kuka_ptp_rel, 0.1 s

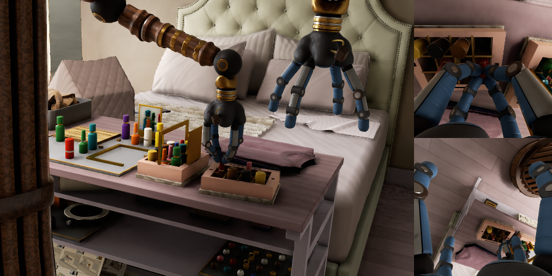R joints 103 71 -107 127 65 -89 -62, 414 -502 326, 0 0 -100, 0 100 0, 195, tips 0 -110 179, 109 0 179, 0 109 179, -109 0 179. L joints 6 53 -98 74 53 -74 55, 584 -128 100, 4 2 -100, -93 36 -4, 10, tips 0 15 178, 16 0 179, 0 -14 178, -13 0 179. Torso joints 616. Base. Camera -594 -1002 553, 76 60 -26, 63 -77 6

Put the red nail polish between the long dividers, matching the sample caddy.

L: GRIP(11.3)
L: SET_thumb({thumb_x 0.0, thumb_y 1.2, thumb_z 0.4})
L: SET_index({index_x 1.1, index_y 0.0, index_z 0.4})
L: SET_middle({middle_x 0.1, middle_y -2.1, middle_z 0.4})
L: SET_ring({ring_x -1.9, ring_y 0.1, ring_z 0.5})
